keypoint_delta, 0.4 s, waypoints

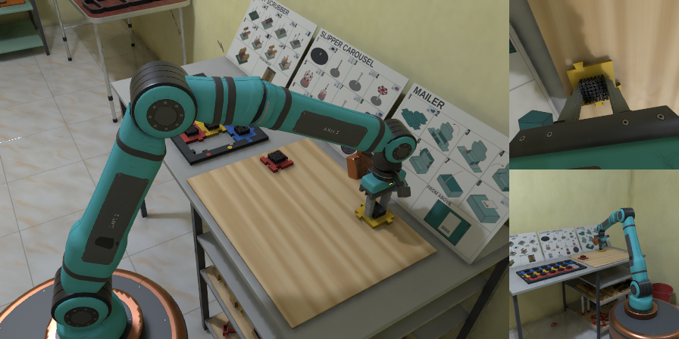R 339 857 886, 0 100 0, -85 0 -52, 41. Camera 893, 1 63 77, 100 -2 0

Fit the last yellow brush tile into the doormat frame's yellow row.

R498484502467500479535500520
